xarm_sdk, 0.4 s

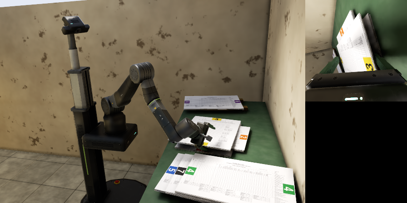R 682 -180 912, 41 71 -58, -29 -50 -82, 110. Base. Camera 777 -1440 1562, -28 90 -33, 96 28 -6
arm.set_servo_cartesian([682.4, -180.1, 912.2, -125.3, 0.0, -30.2])
arm.set_gripper_position(850)
base.move(0.0, 0.0, 0.0)

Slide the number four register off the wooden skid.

arm.set_servo_cartesian([676.4, -215.0, 935.9, -125.7, 0.0, -30.2])
